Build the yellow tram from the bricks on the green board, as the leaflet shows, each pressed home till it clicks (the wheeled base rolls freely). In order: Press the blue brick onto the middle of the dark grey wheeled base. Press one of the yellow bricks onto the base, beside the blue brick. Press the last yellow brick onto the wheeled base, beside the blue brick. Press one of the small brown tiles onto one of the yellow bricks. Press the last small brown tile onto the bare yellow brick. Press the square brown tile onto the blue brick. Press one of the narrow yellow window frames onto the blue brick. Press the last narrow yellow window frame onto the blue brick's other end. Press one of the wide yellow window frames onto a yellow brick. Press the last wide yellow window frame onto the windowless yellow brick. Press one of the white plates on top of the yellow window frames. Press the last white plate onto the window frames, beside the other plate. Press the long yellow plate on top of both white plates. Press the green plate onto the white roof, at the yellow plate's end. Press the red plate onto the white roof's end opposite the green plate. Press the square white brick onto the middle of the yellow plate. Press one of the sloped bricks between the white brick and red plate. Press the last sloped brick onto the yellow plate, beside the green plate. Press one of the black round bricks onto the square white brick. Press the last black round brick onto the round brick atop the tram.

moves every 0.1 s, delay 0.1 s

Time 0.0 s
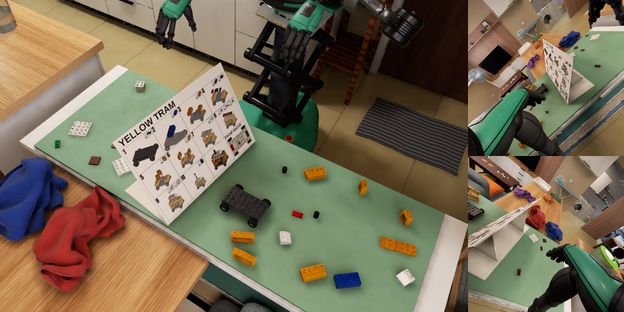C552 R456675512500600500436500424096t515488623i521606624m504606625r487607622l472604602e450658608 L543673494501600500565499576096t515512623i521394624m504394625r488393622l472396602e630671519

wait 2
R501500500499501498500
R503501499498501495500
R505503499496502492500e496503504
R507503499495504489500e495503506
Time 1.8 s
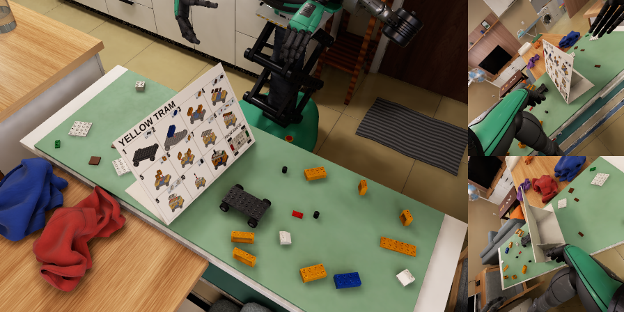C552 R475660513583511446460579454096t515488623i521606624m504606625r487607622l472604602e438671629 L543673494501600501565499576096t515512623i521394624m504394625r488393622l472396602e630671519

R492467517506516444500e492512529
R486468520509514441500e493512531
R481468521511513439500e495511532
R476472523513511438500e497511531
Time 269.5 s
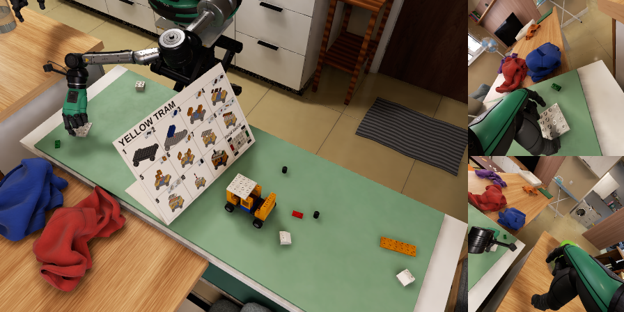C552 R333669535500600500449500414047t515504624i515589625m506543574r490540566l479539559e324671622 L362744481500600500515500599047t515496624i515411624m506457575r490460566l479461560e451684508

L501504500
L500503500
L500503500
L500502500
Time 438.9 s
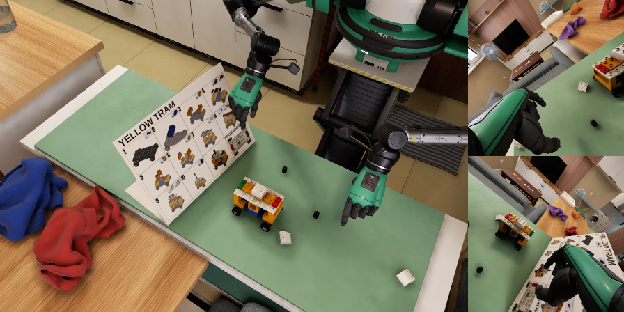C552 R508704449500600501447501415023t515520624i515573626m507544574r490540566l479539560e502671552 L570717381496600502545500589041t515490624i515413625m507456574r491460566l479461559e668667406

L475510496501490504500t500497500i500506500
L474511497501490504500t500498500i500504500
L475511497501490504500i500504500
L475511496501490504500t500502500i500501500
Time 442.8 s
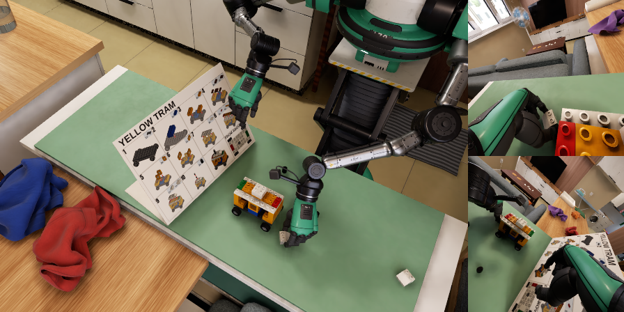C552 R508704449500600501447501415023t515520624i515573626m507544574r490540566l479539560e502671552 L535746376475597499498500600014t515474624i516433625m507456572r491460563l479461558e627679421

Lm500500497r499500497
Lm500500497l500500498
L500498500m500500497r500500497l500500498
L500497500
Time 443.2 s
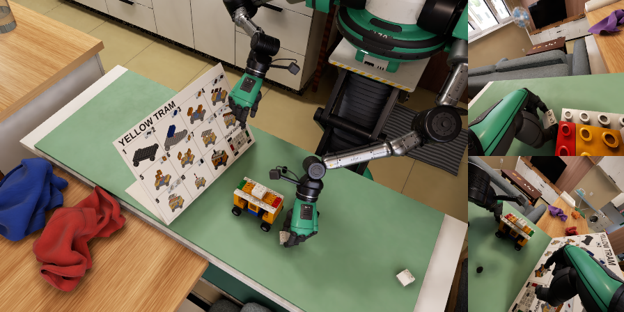C552 R508704449500600501447501415023t515520624i515573626m507544574r490540566l479539560e502671552 L535746376475597499498500600014t515473624i516433625m507456568r490460560l479460555e627679421

L501494500t502479494i502522493m500500497r500499497l500499498
L501491501
L500489501m500500497l500499498
L500489500
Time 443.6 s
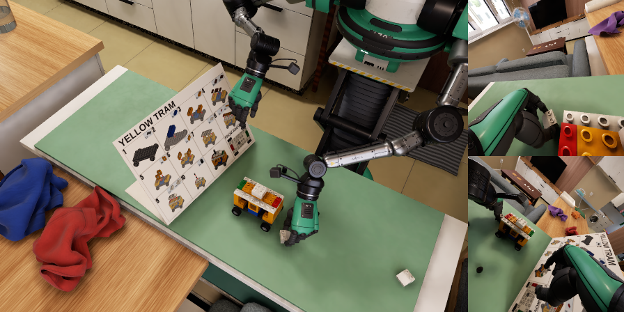C552 R508704449500600501447501415023t515520624i515573626m507544574r490540566l479539560e502671552 L535743376475597499498500600014t515474624i515433625m507456565r490459558l479460553e628679420

L500492500m500499498r500499499l500499499e501495496
L500496499
hold
Lr500499499
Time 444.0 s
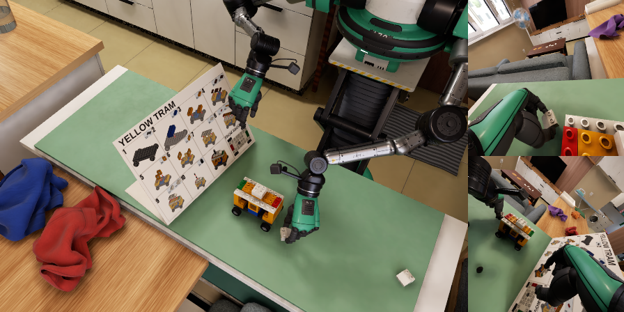C552 R508704449500600501447501415023t515520624i515573626m507544574r490540566l479539560e502671552 L535741376475597499498501600015t515474624i515433625m507455563r490458557l478459551e629677419

hold
L500495501
L500487501500502500500
L500475500500506500500
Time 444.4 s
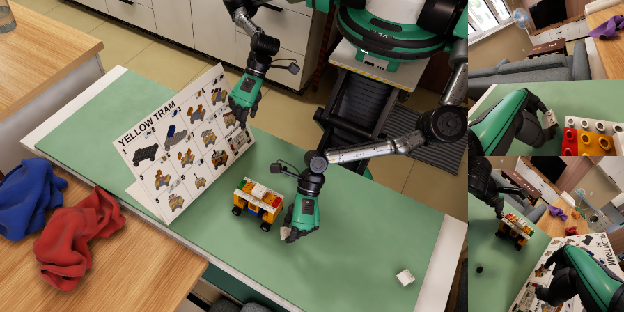C552 R508704449500600501447501415023t515520624i515573626m507544574r490540566l479539560e502671552 L534738376475597499499500600015t515474624i515433625m507455563r490458556l478458551e630677418

L501465499500510500500
L501458499500513500500
L500454500500515500500e515482483
L497453503500516500500
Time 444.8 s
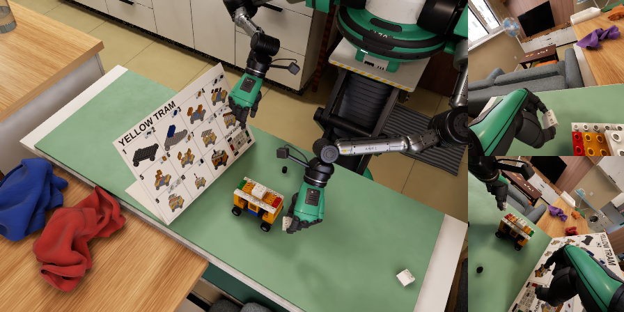C552 R508704449500600501447501415023t515520624i515573626m507544574r490540566l479539560e502671552 L535721376476597503517501599015t515474624i515433625m507455563r490458556l478458551e636672412

L493455508500516500500
L487464517500516500500
L480477527500516500500
L477494531501515500500
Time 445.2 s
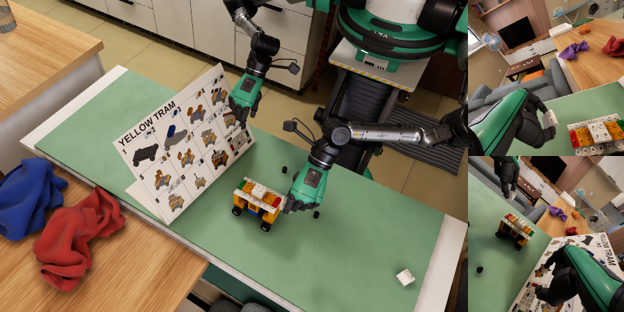C552 R508704449500600501447501415023t515520624i515573626m507544574r490540566l479539560e502671552 L529706383477597509540501592015t515474624i515433625m507455563r490458556l478458551e636666409

L479509527501513500500
L486518518500510500500e492504505
L494518508500506500500e497503503
L499513502
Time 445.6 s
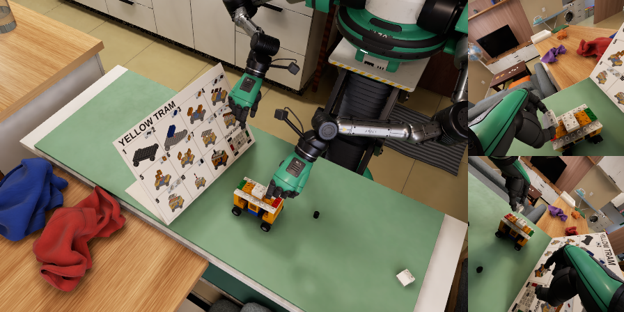C552 R508704449500600501447501415023t515520624i515573626m507544574r490540566l479539560e502671552 L523712391480597513553500585015t515474624i515433625m507455563r490458556l478458551e632668411

hold
hold
hold
L500501500
L500503502499500500500
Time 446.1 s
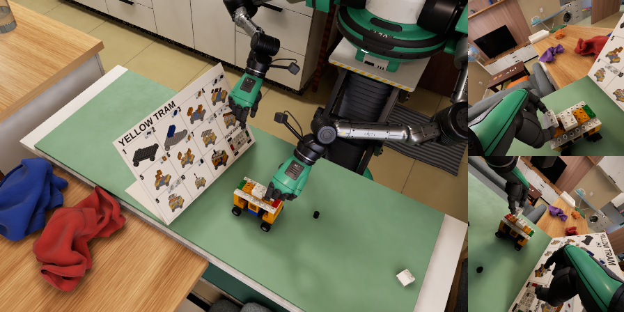C552 R508704449500600501447501415023t515520624i515573626m507544574r490540566l479539560e502671552 L523713391479597513554500584015t515474624i515433625m507455563r490458556l478458551e632668411

L500504504
L500503504499499500500
L500503503
L500504502
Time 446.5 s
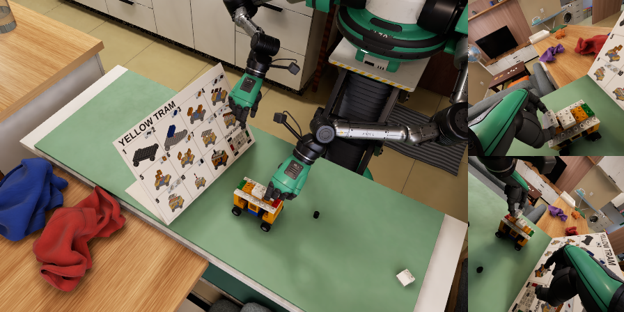C552 R508704449500600501447501415023t515520624i515573626m507544574r490540566l479539560e502671552 L523715393479597511553501585015t515474624i515433625m507455563r490458556l478458551e632669412

L500505500
L500504500
L500504500
L500504500
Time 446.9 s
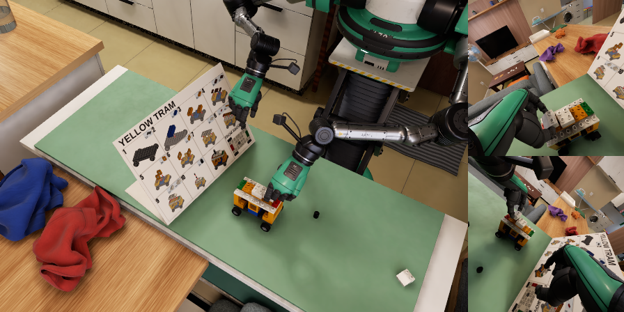C552 R508704449500600501447501415023t515520624i515573626m507544574r490540566l479539560e502671552 L523717393479597512553501585015t515474624i515433625m507455563r490458556l478458551e632670412

L500503500
L500503500
L500503500
L500503500
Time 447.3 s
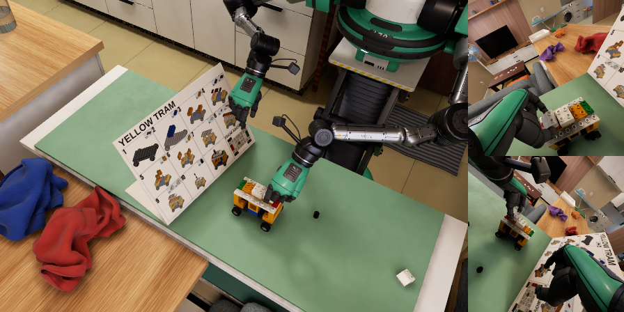C552 R508704449500600501447501415023t515520624i515573626m507544574r490540566l479539560e502671552 L523719393479597512553501585015t515474624i515433625m507455563r490458556l478458551e632671413

L500502500
L500501500
L500501500
L500502500
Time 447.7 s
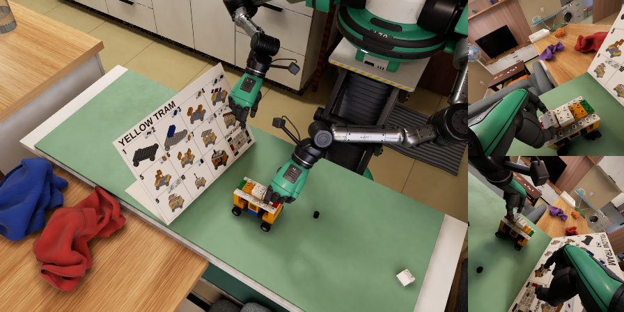C552 R508704449500600501447501415023t515520624i515573626m507544574r490540566l479539560e502671552 L523720393479597511553501585015t515474624i515433625m507455563r490458556l478458551e632671413

hold
L500501500
L501502500
L500500500
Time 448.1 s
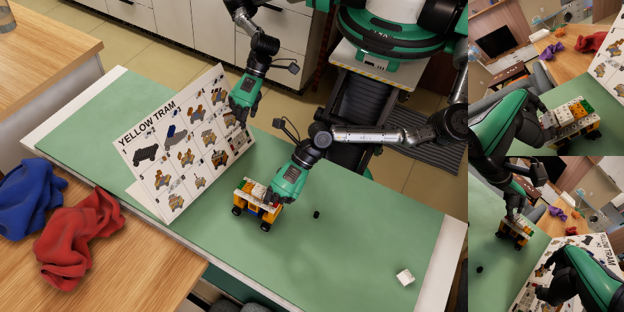C552 R508704449500600501447501415023t515520624i515573626m507544574r490540566l479539560e502671552 L523720393479597511553501585015t516474624i515433625m507455563r490458556l478458551e632671413

hold
hold
Lt501478494r499499500
hold
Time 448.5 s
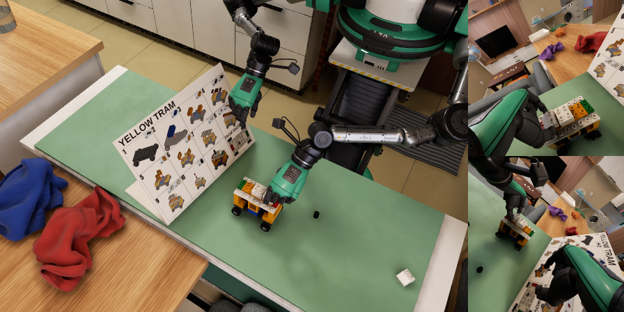C552 R508704449500600501447501415023t515520624i515573626m507544574r490540566l479539560e502671552 L523720393479597512553501585015t515474624i515433625m507455563r490457556l478458551e632671413

hold
hold
hold
L501499500
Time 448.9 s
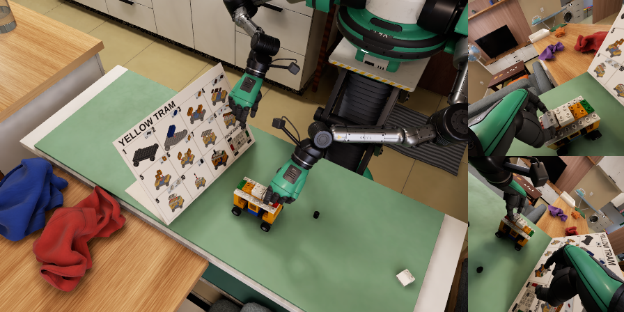C552 R508704449500600501447501415023t515520624i515573626m507544574r490540566l479539560e502671552 L523720393479597512553501585015t515474624i515433625m507455563r490457556l478458551e632671413

L500498500
L499498501
L498498503500501500500
L498499503
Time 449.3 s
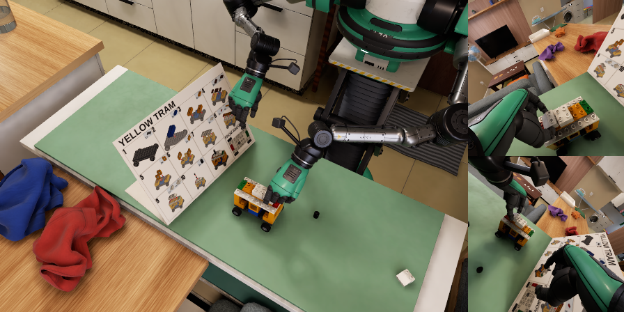C552 R508704449500600501447501415023t515520624i515573626m507544574r490540566l479539560e502671552 L522719393479597512553501585015t515474624i515433625m507455563r490457556l478458551e632671413

L498499502
hold
L500500500
L500502500
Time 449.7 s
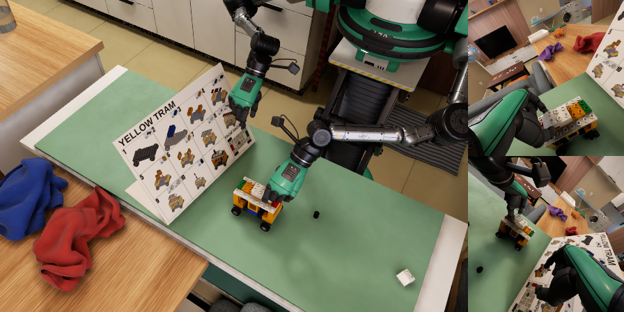C552 R508704449500600501447501415023t515520624i515573626m507544574r490540566l479539560e502671552 L522719394479597512554501584015t515474624i515433625m507455563r490457556l478458551e631671413

L500503500
L501503501
hold
L502502502
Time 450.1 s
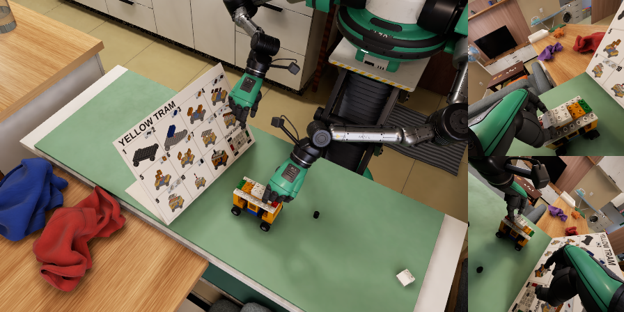C552 R508704449500600501447501415023t515520624i515573626m507544574r490540566l479539560e502671552 L522720394479597512554501584015t515473624i515433625m507455563r490457556l478458551e631671413

hold
hold
L500502500
hold
